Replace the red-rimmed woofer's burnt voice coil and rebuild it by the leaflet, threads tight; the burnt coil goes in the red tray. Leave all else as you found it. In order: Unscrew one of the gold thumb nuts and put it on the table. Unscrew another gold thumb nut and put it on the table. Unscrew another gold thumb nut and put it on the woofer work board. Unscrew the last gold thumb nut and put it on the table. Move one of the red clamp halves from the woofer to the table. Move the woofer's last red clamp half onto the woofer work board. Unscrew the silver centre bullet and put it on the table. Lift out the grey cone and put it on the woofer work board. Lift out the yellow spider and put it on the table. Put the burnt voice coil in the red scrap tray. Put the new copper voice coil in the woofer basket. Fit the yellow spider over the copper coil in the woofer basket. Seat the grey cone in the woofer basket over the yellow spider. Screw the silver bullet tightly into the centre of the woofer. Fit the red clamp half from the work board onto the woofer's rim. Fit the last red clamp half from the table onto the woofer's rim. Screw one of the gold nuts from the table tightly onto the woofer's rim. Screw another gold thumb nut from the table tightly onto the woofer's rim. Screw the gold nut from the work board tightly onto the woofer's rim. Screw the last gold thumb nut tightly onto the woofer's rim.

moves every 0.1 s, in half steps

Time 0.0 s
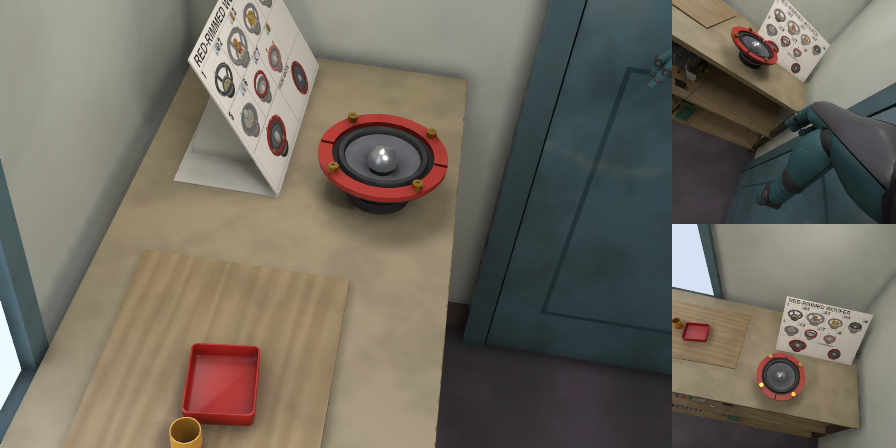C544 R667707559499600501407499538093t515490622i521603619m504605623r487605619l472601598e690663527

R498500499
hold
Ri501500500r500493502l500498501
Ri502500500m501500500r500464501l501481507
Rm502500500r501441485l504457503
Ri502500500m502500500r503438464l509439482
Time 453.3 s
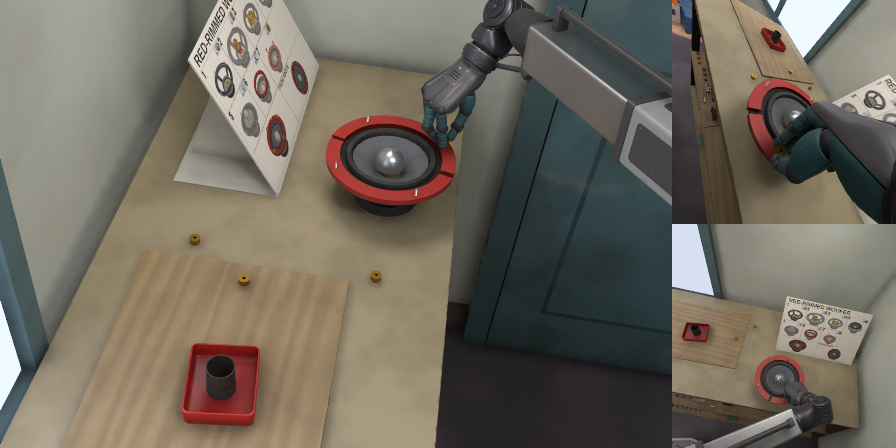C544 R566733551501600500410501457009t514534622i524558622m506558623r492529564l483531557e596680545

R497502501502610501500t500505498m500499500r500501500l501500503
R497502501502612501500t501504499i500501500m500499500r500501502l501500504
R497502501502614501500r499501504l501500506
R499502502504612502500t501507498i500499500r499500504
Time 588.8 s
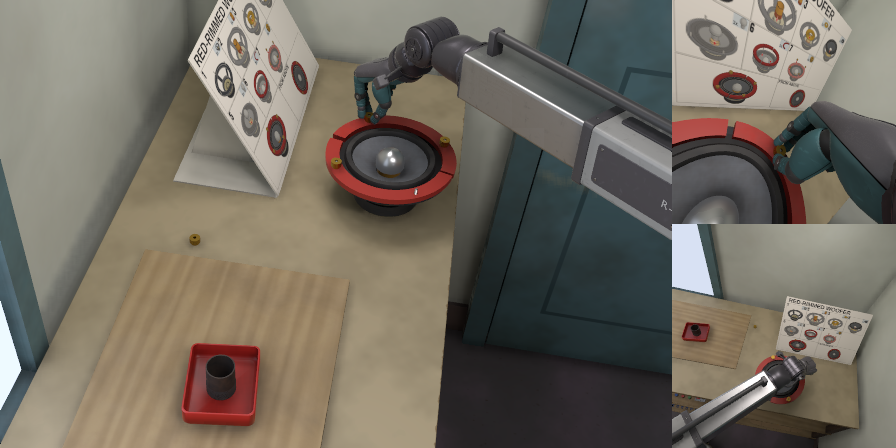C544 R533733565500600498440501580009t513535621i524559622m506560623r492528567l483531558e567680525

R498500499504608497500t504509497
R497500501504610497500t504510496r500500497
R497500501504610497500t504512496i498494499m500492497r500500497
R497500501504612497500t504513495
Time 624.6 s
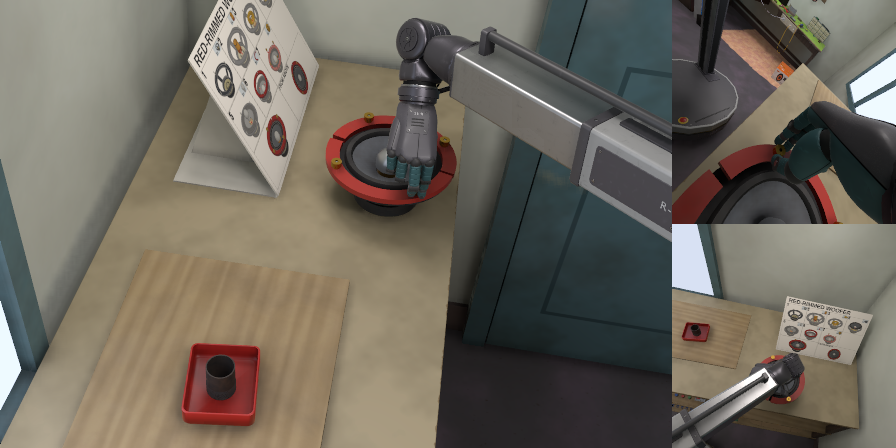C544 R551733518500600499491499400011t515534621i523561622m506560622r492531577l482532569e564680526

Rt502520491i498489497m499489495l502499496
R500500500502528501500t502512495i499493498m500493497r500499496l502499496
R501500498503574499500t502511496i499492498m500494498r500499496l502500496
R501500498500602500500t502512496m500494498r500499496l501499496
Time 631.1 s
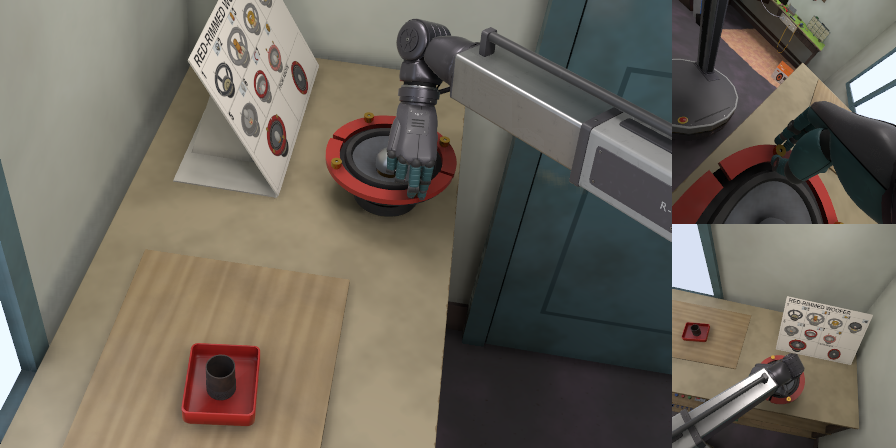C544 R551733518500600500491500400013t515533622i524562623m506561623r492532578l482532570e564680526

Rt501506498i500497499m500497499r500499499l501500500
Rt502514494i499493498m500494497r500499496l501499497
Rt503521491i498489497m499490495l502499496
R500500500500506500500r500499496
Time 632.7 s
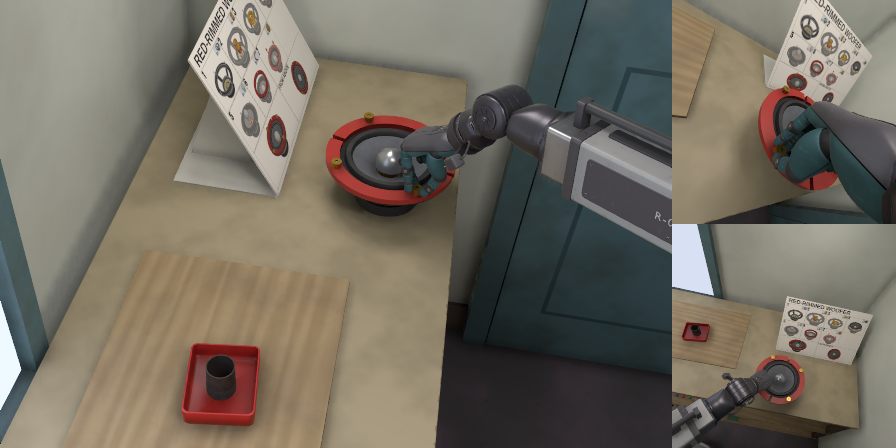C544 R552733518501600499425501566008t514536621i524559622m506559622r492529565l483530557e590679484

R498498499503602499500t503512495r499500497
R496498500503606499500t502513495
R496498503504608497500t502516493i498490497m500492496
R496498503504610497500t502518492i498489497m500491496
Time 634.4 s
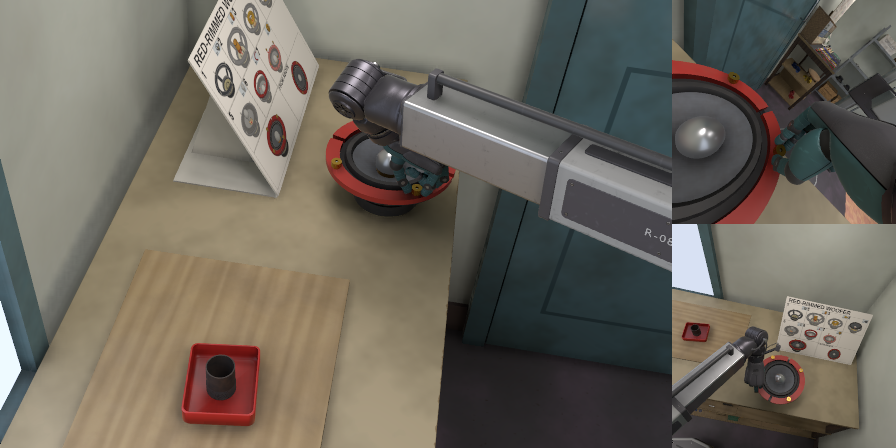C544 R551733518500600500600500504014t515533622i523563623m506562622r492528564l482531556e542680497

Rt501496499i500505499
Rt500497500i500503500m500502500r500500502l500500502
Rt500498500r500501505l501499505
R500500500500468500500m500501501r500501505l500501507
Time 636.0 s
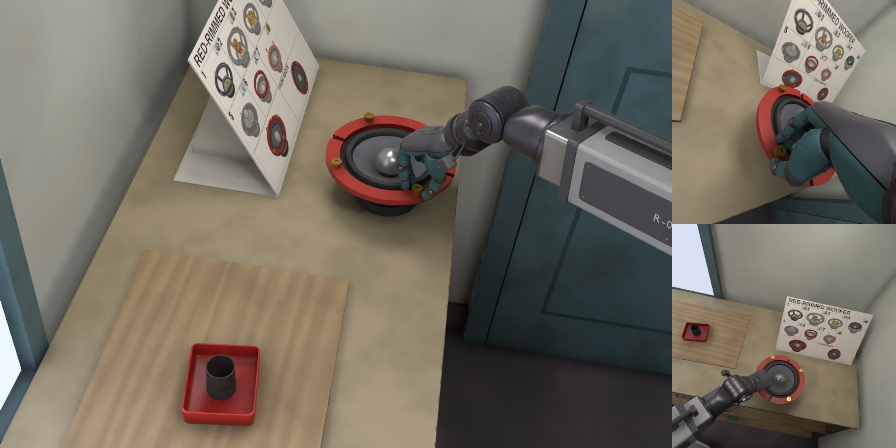C544 R551732517502600500423501564023t515529622i523566623m506566623r491532578l482532570e589678481

R501500503498392504500
R498502504496390503500
R498502504496388503500
R498500504496388503500
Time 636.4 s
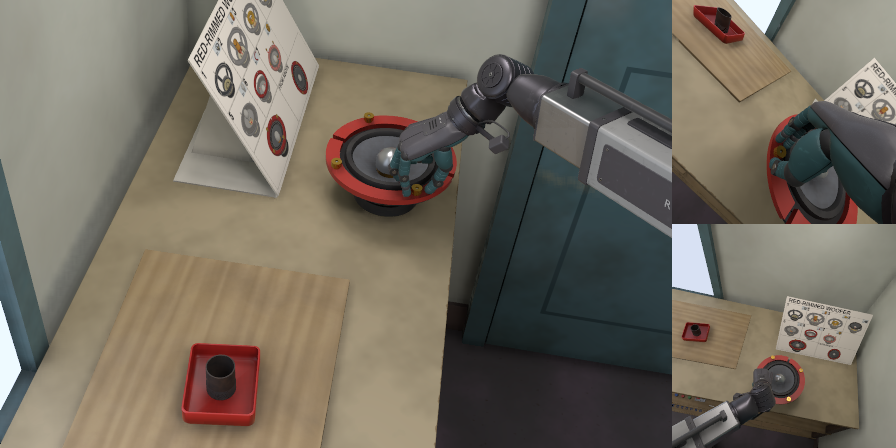C544 R551733518501600501401501487023t515529622i523566623m506566623r491532578l482532570e592679501

R498500504497390501500
R498502504497388501500
R498502504496386500500
R496500503496390498500
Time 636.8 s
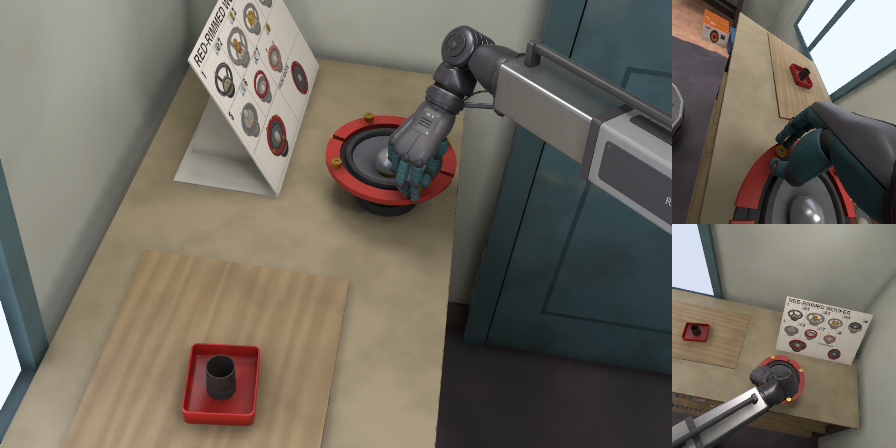C544 R551733518500600501443501418023t515529622i523566623m506566623r491532578l482532570e580680520

R496500503496388498500
R496500503496410498500
R496500503498454499500
hold
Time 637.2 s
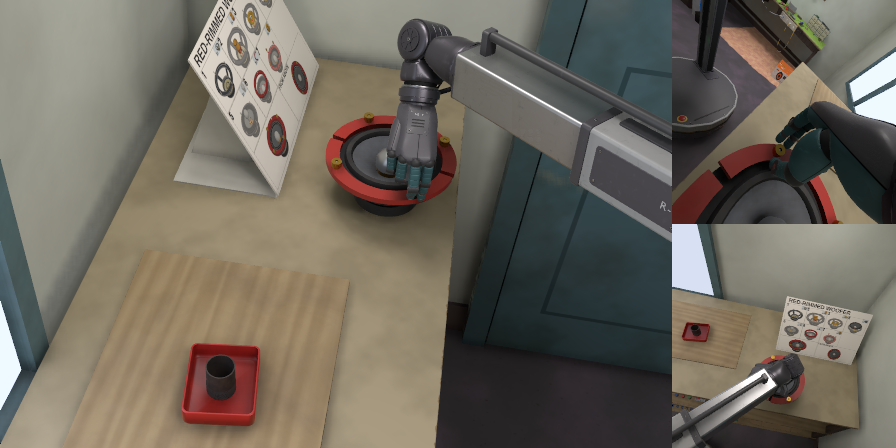C544 R551733518499600500491500400023t515529622i523566623m506566623r491532578l482532570e565680526

R500500500499498497500
hold
hold
Rt500504500i500498500m500497500
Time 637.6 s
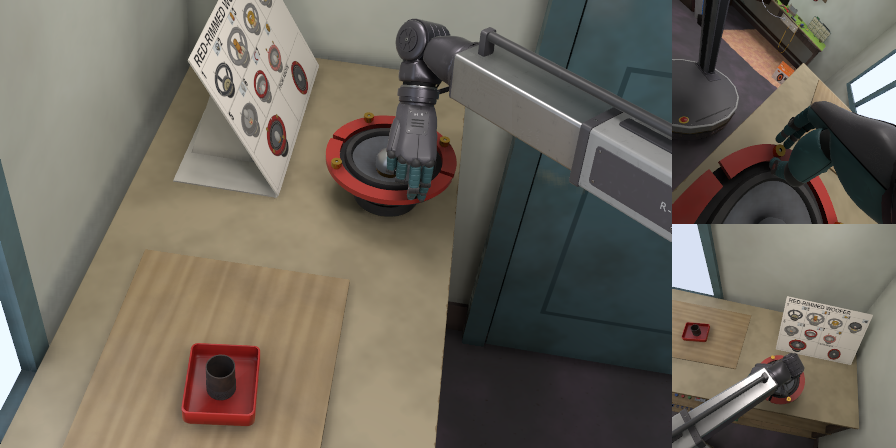C544 R551733518500600500491500400023t515529622i523566623m506566623r491532578l482532570e564680526

Rt500506500i500497500m500495500
Ri500496500m500495500
Rt500505500i500496500m500495500
Rt500501500i500496500m500497500
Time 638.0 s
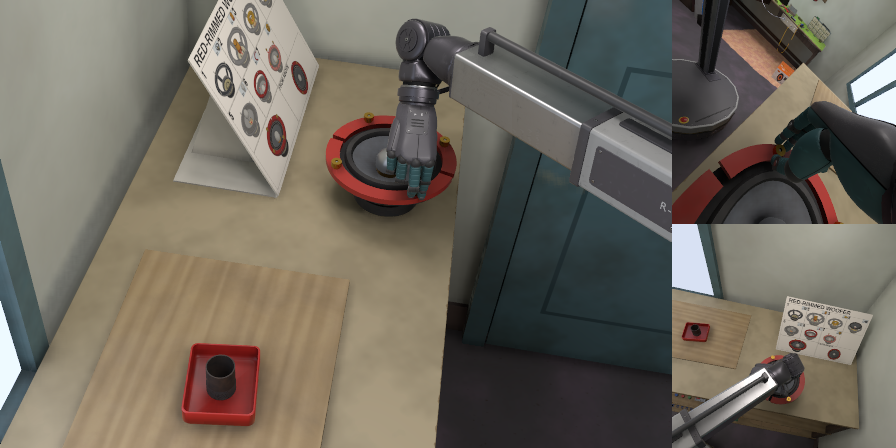C544 R551733518500600500491500400013t515533623i523563623m506561623r491532578l482532570e564680526

Rt500503499i501500500m500499500
Rt501509496i500497499m500496498r501499497l501500499
Rt502515494i499495499m499494497r501499496l502499496
R500500500500522500500t502515493i499493498m499493496
R501500498502564501500t502515494m499493496r500499496l502499496
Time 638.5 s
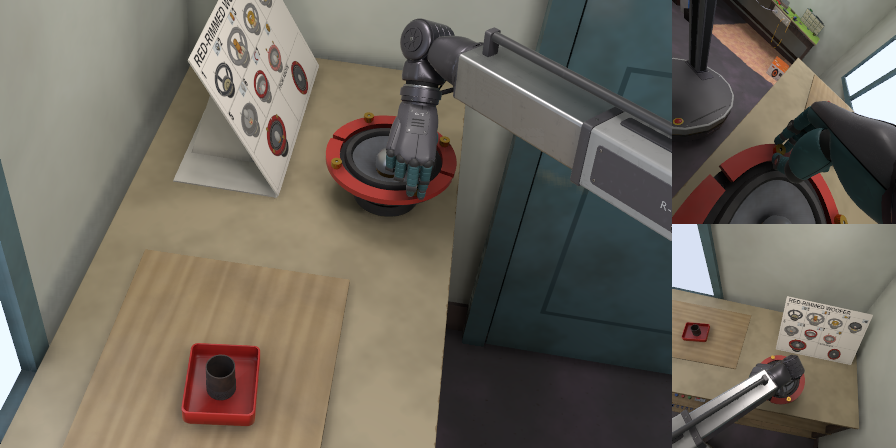C544 R551733518500600500485500401010t515536621i524562623m506559622r492531575l483532567e566680526

R501500498502596501500t502516494i499492498m500492497r500499496l501499496
R501498498500608500500t502518493i498492498m500492497r500499496l501499496
R499498497500612500500t503520491i498491497m500491496r500499496l501499496
R499498497502610501500r500499496l501500496
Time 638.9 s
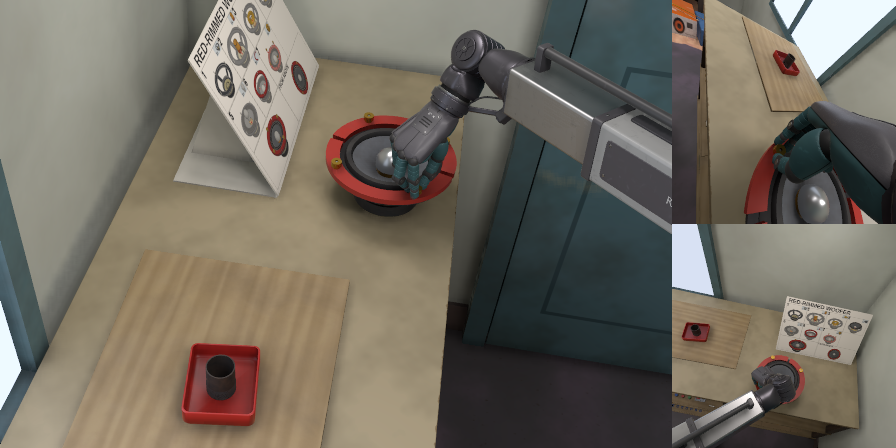C544 R551733518501600499414501449009t514536621i524560622m506559622r492529571l484530561e584680517

R500498496504612502500t504521491i498490498m499490496r500499496
R499498497504610502500r500499496l500500498
R497498496502612501500r500499496l500500498
R497498496503610499500
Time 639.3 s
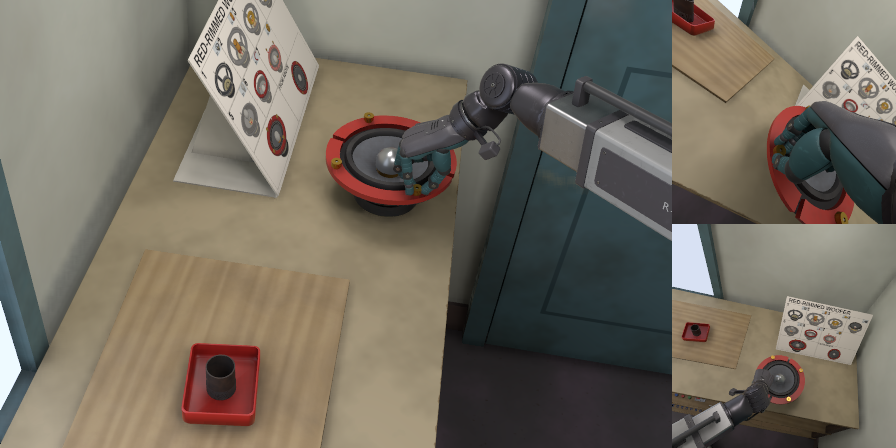C544 R552733518501600498404502529008t515536621i523560622m505558622r492528567l484530558e593679496

R499498497504610500500t503518493i499492498m501492497r500500496l500501499
R498498499504604500500t502516494i499493498m501493497
R496498498504602500500t502513495i499495498m501494497
R496498498504604500500t501511496i499496499m500495497r500501498
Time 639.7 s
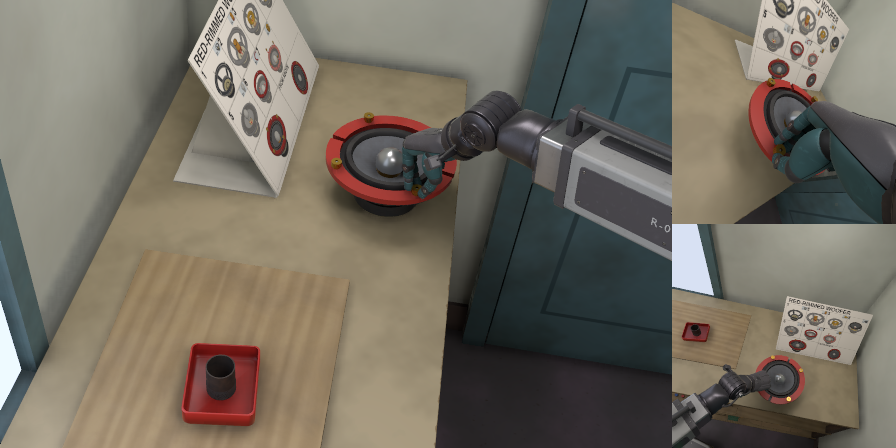C544 R552733518500600499453501588009t515536622i524561623m507560623r492528565l483531556e587679479

R496498500503606499500t501509497i499496499m500495498
R496498500503608499500t502512496i499493499m499493497
R495498502504612497500t503519492i498490497m499489495
R496500503504612497500t504520491i498489497m499488495
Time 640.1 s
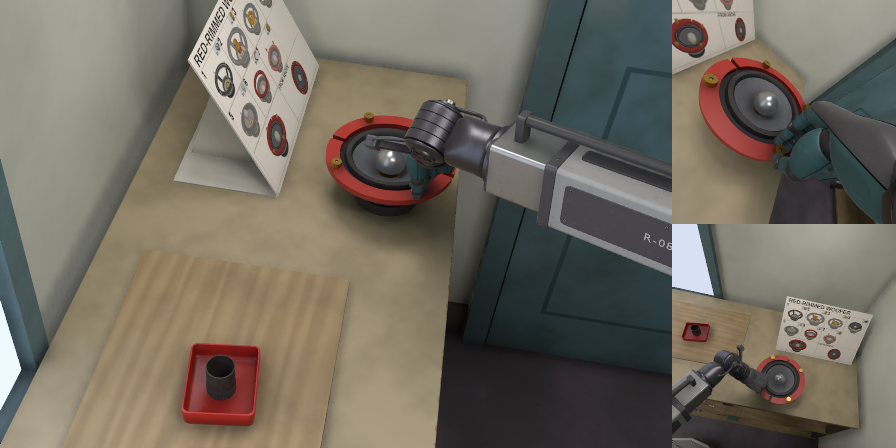C544 R551733517499600499532501595009t514536622i524560622m506559622r492529564l483531556e569679474

R496500503502610496500t504520492
R496500503501610498500
R496500503501612498500
R496500503499612497500m499490496
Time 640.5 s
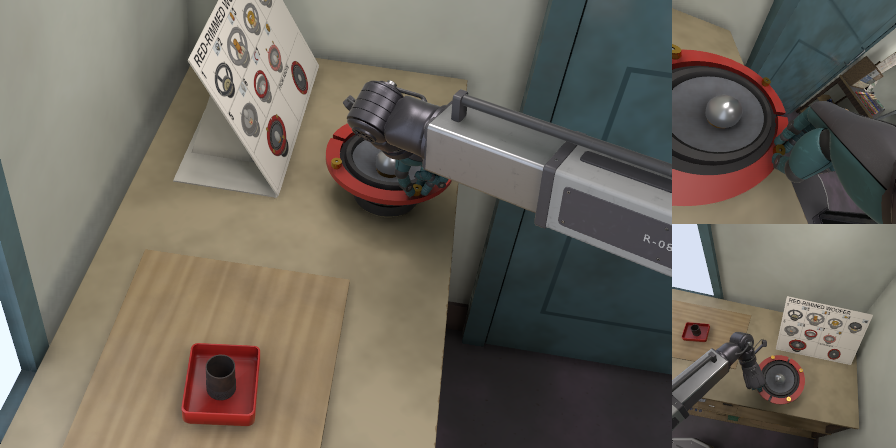C544 R551733517499600501592501540008t515536622i524561622m506558622r492529564l483531556e549680485

R496500503499600497500t502513495i499493498m500493497
R498500504499560497500t500504499i500498500m500498500r500500499
Rt500499500i499500500m501500500r500500501
Rt500499500i500501500m500501500r499500500
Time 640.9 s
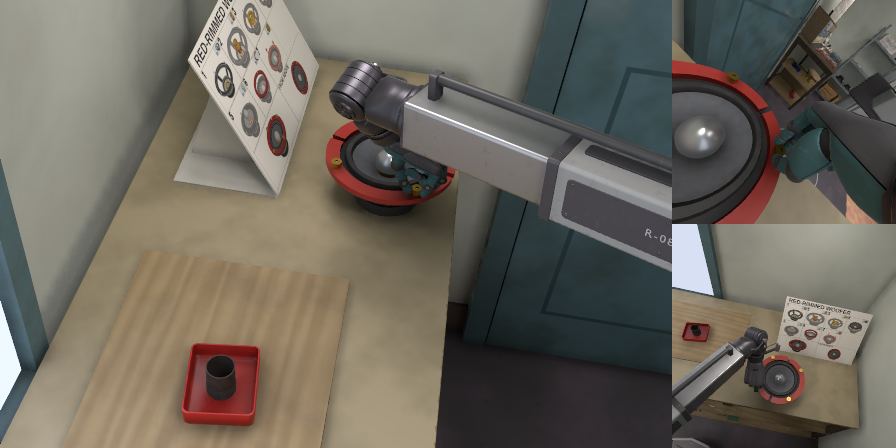C544 R551733518500600500600500504012t515534622i523562623m506560623r492529565l483531557e542681496

Rt500499500m500501499r500500499
Ri500501500r500500499
Rt500497500i500505500m500503500
Rt500494500i500506500m500506500r500500503l500500502
Rm500507500r499500503l499500509
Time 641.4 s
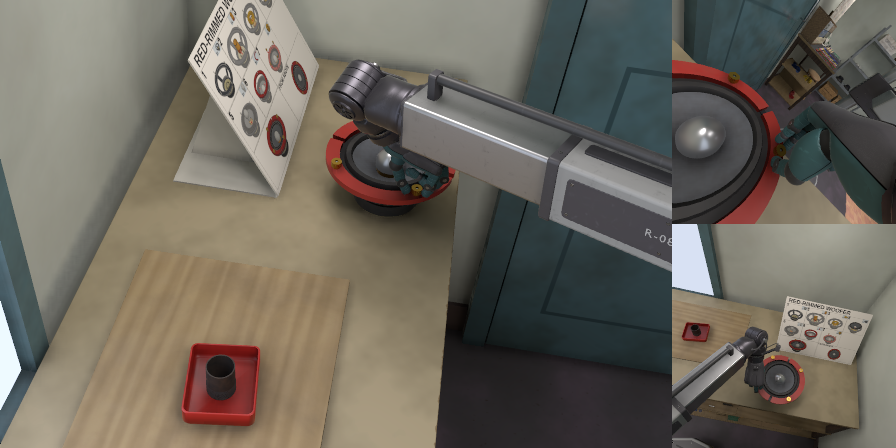C544 R551733518500600500600500504020t514530622i524567623m506565623r493529566l483531557e542681497

Rt501497500m500504500r499501509l499500506
Ri500500499m500501500l499501509
Ri500499500r499502506l500501506
R498498499500490500500r500502505l500501506
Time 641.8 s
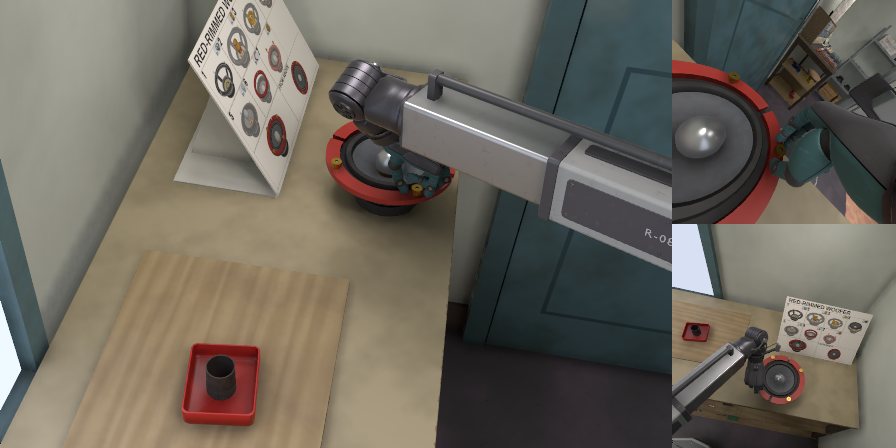C544 R551733518500600500600500505024t515528622i524567623m506567623r491530575l482532567e542681497

R500498500499450502500r500501503l500501504
R500500500499410502500
R501498498500394500500
R501498498501388498500l500500501
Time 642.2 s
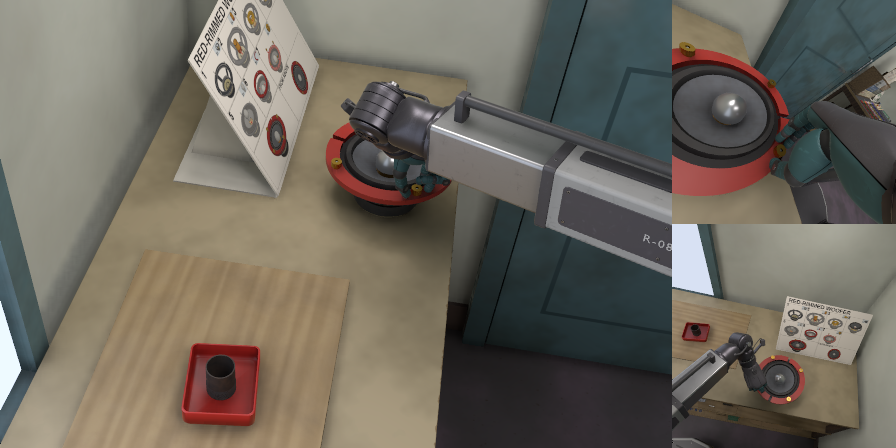C544 R551733518500600499582501557024t515528622i524567623m506567623r492531578l482532570e550680484

R502498501500388500500
R500498500500390500500
R502498501500390500500
R503498499499388502500
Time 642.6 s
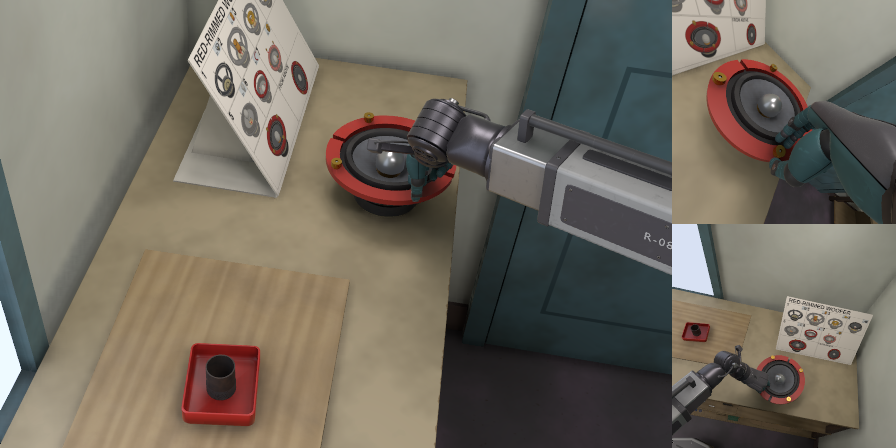C544 R551733517502600499503501600024t515528622i524567623m506567623r492531578l482532570e569679474

R503498499500390504500
R500500500500392504500
R501500503499398502500
R501498503499398502500
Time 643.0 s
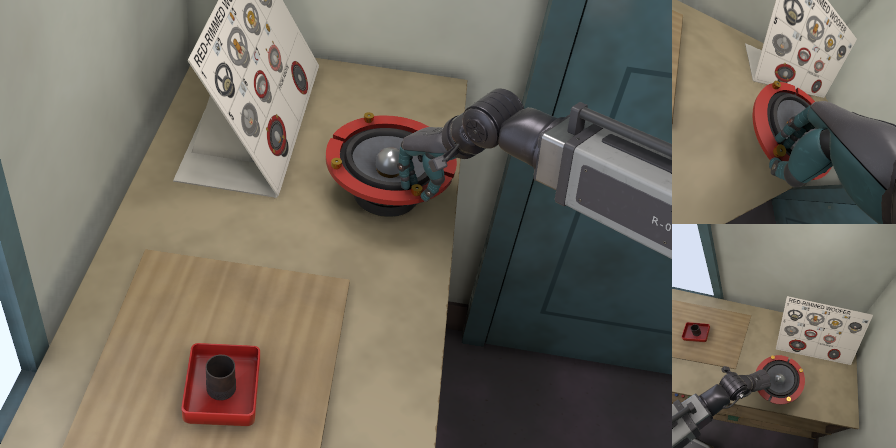C544 R551732517502600500431502572024t515528622i524567623m506567623r492531578l482532570e587679480

R499498502498396504500
R498500504498390504500
R498502504496390503500
R498502504496390503500
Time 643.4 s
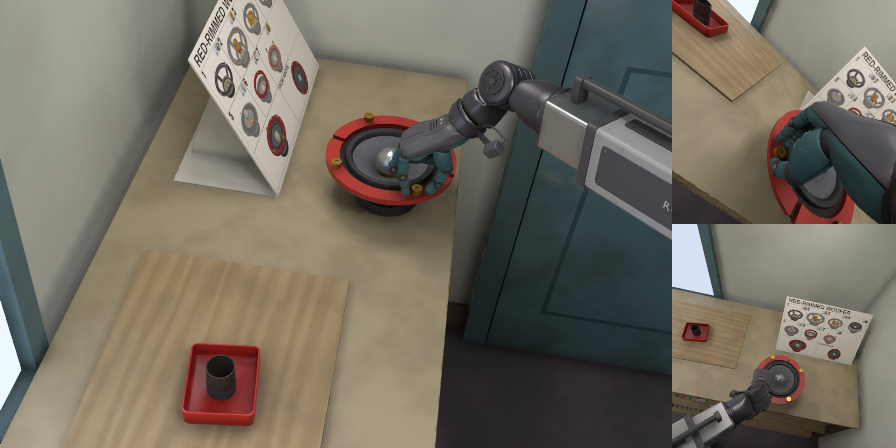C544 R551732518501600501400501500024t515528622i524567623m506567623r492531578l482532570e592679497

R498502504496390503500
R500502504496388500500
R498500504496388500500
R496500503496388500500
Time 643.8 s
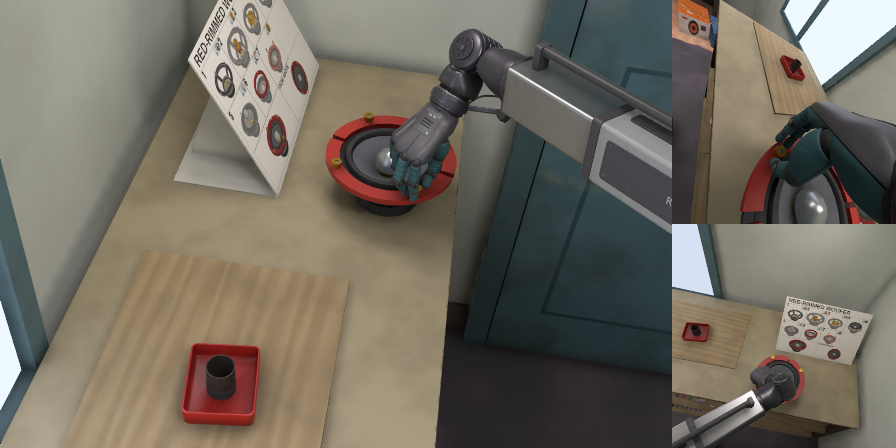C544 R551733518500600501433500425024t515528622i524567623m506567623r492531578l482532570e583680517

R496500503496388498500
R496502503496392498500
R497500501496428498500
R497500501499472497500
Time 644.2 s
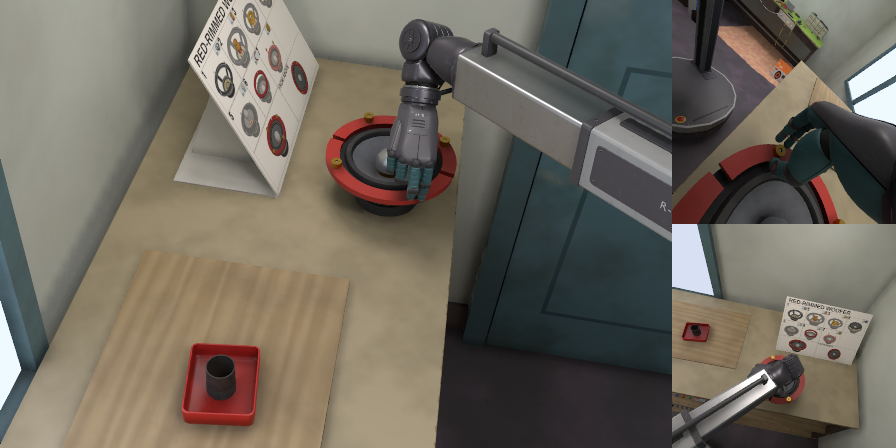C544 R551733518500600500490500400024t515528622i524567623m506567623r492531578l482532570e565680526

hold
R500500500498500499500
hold
Rt500502500m500499500
Rt500505500i500496500m500496500
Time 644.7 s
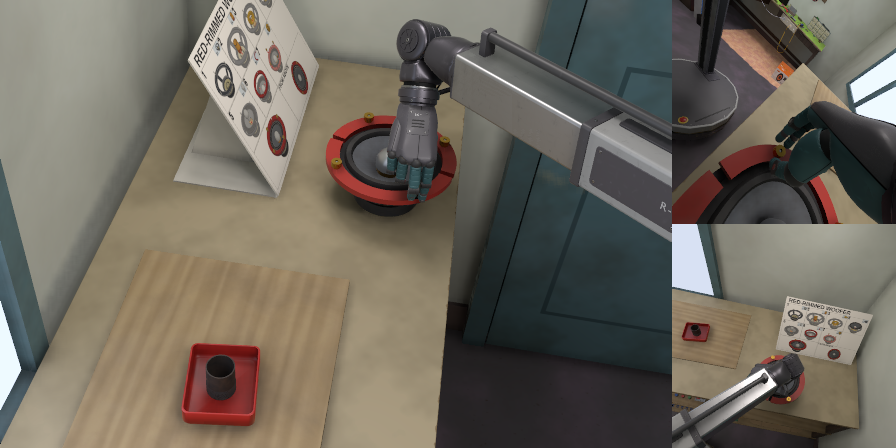C544 R551733518500600499491500400023t515529622i524567623m506567623r492531578l482532570e564681526

Rt500505500m500495500
Rt500505500i500495500m500495500
Rt500504500i500495499m500495500
Rt500504499i500499500m500499500
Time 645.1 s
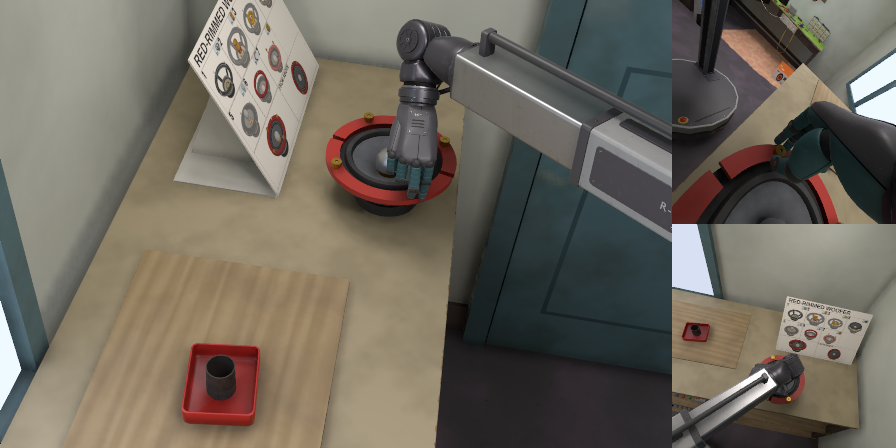C544 R551733518500600499491499400014t515533622i524562623m506562623r492531578l482532570e564681526

Rt501511496i499497499m500497498r500499497l501500498
Rt502519492i498493498m500493496r500499496l502499496
R498500499500502500500t502521490i498491497m499491495r500499496
R498500499500536500500t502521491i499490498m499490496r500499496l502500496
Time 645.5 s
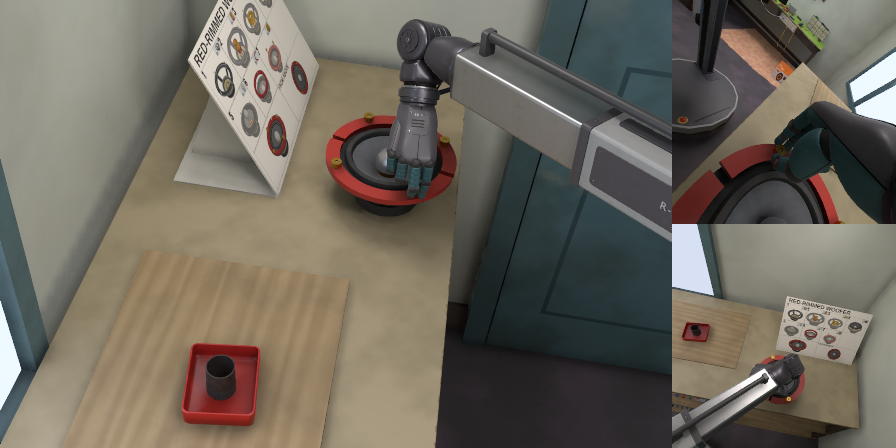C544 R551733518500600500487500401010t515536621i523561622m506560622r492530575l483531566e565681526

R501498498503582499500r500499496l502500496
R501498498503606499500r500499496
R501498498502612501500t504520491r500499496l501499496
R499498497501610503500t505517493i498494498m500493497r500499496l500499496
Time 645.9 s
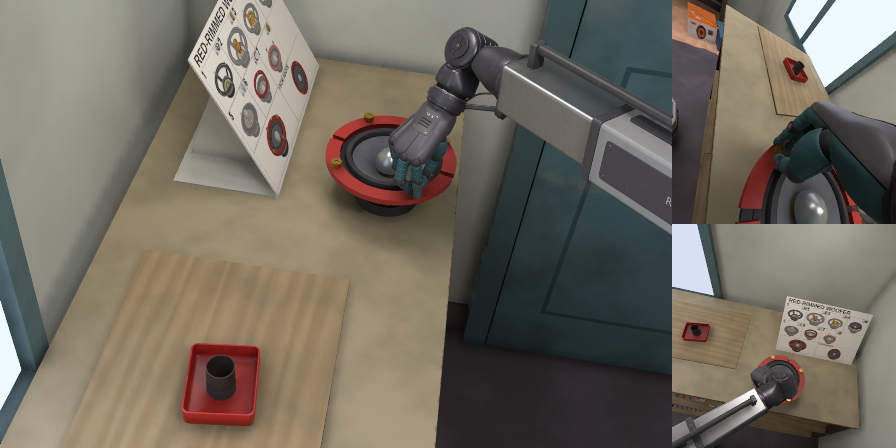C544 R551733518501600500428501430007t513536621i524558622m505559622r492529571l484531562e581680519

R499498497501610503500t505514495i498495499m500495498r500499496
R499498497502610501500t505512495i498497499m500496498r500499496l500500497
R498498499503612499500t505510496i499498499r500499496
R498498499504612500500r500500496
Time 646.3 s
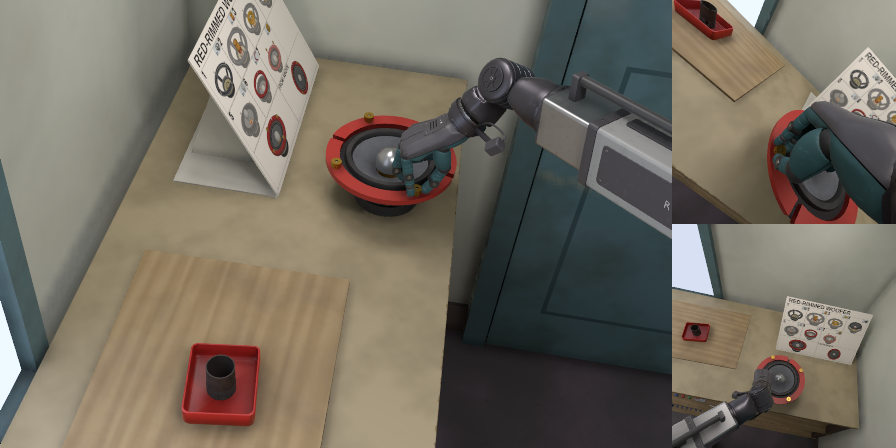C544 R552733518502600499401502517009t514536621i524560622m505560622r492528566l483530558e592679499

R498498499504610502500t505512496i499496499m500494498
R498498499504608502500t505516494i498492498m500492497
R498498499504606500500t505518492i498491497m500491496r500501498
R496498500504604500500i498490497
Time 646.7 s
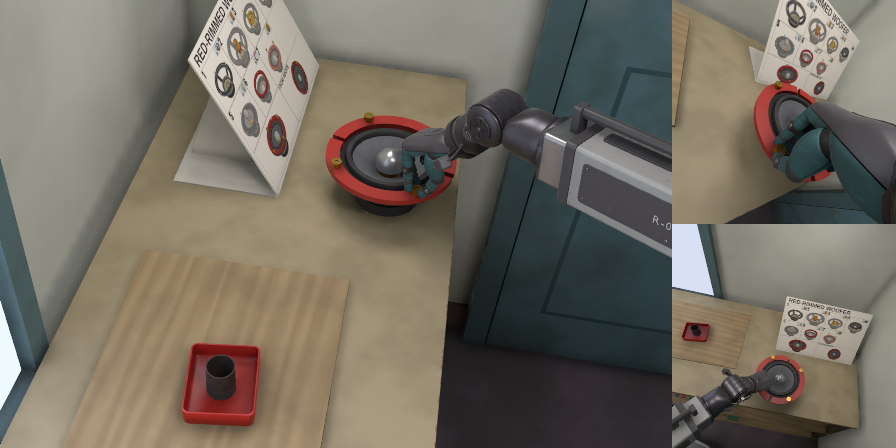C544 R552733517500600499443501582008t515537621i524560622m506560622r492528565l483531557e589679481

R497498501503604499500t504517493
R496498503504606497500t504518492m500491496r499500498
R496498503504610497500
R496498503504612497500
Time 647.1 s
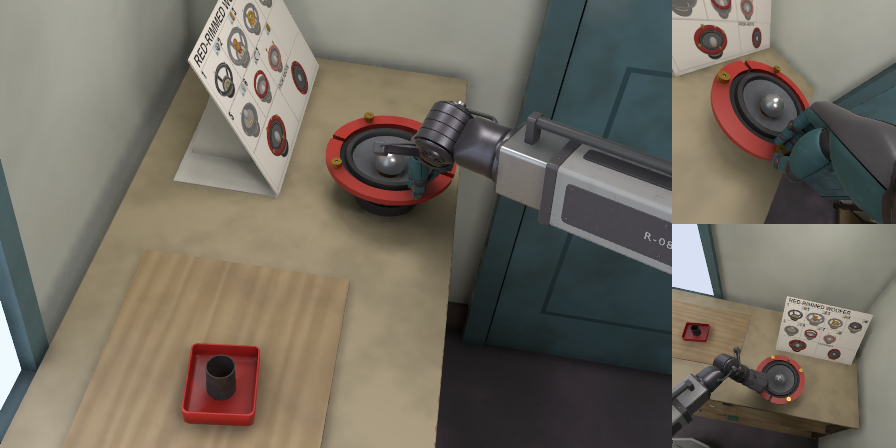C544 R551733517499600499519501598008t515537621i524560622m506559622r492528565l483531557e572679474

R498498504504612497500
R498498504501612498500
R498498504501612498500
R498498504501610498500
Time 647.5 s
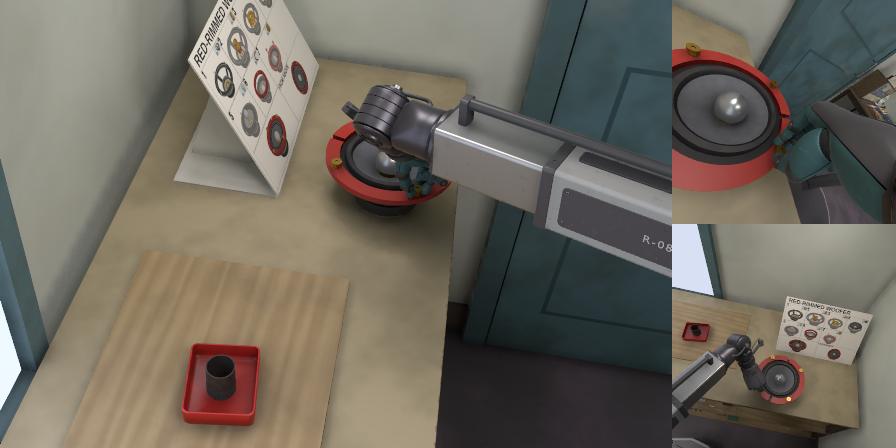C544 R551733517499600500580501560008t514537621i524559622m506559622r492528564l483531557e551680483

R498500504499612497500
R499498502499588497500t503509497i499495499m500495498r500500499
R499498502499542497500t501500500i500501500m500499500r500500501l501500500
Rt502499500m500499500r499500500l499500500
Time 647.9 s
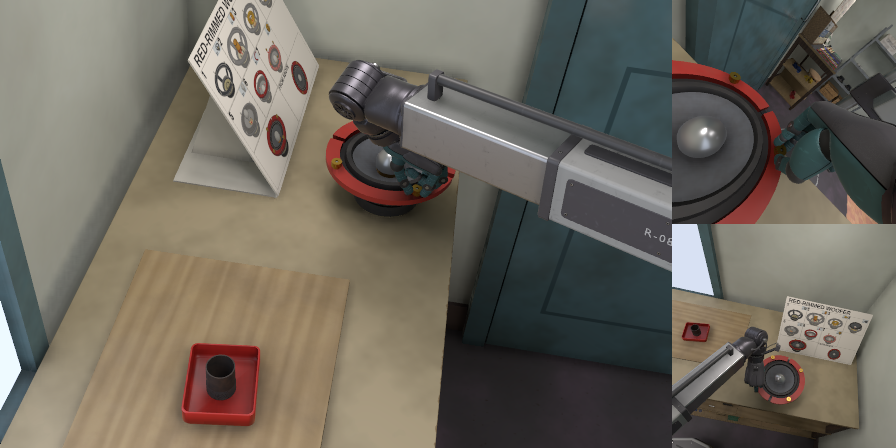C544 R551733518500600501600500504010t512536621i524559622m506561623r492528565l483530557e542681496

Rt502499500i500502500m500500499r500500499l499500500
Ri500502500m500500499r500500499l500500501
Rt502499500i500502500m500501499l501500500
Rt502496500i500505500m500503500
R500500500i500505500m500504500
